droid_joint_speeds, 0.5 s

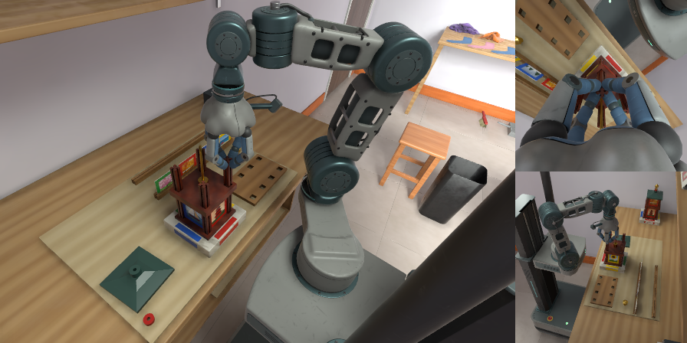R joints 53 -92 -18 112 -2 85 -52, 346 23 240, 0 0 -100, -6 100 0, 9, tips 0 -13 156, 15 0 156, 0 16 156, -13 0 157. Torso joints 576. Base. Camera 31 381 655, 40 -61 -68, -80 -60 8

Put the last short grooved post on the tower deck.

[0.01, -0.01, 0.01, 0.07, 0.03, -0.07, -0.04, 1.00, 0.000, 0.000, 0.000, 0.000, 0.000, 0.000, 0.000, 0.000, 0.000, 0.000, 0.000, 0.000, 0.000, 0.000, 0.000, 0.000]
